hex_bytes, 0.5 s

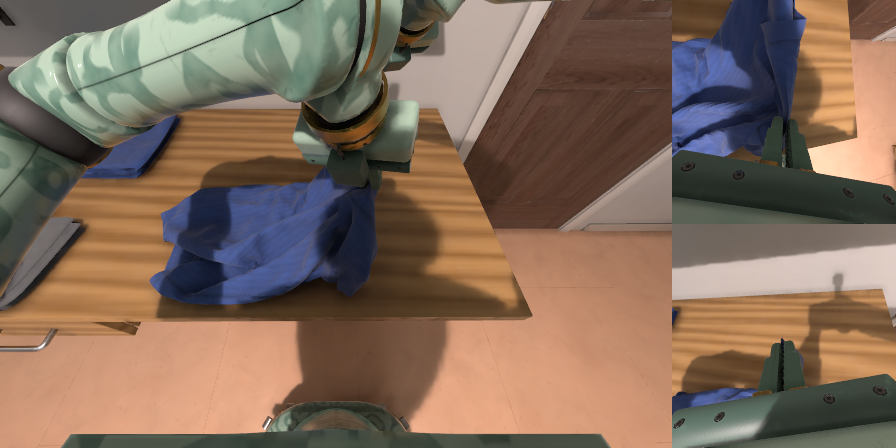R 61 180 482, -18 67 73, 97 0 24, 3. L 46 231 240, 27 91 32, 93 -17 -32, 6. Base. Head 0 54. Camera 1211, 0 81 58, 100 0 0

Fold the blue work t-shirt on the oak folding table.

55BB2B9798287407F9FE87AEA72B727F581B7FFEF7800800800800800
